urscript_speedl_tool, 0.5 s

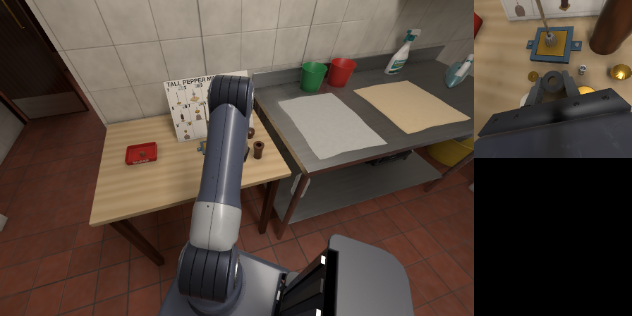R -92 724 646, -45 71 55, 77 0 63, 38. Camera 745, 0 75 66, 100 0 0

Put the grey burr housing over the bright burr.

speedl(in_tool([0.070, 0.002, -0.060, 0.00, 0.00, 0.00]), a=5)
rq_move(255)
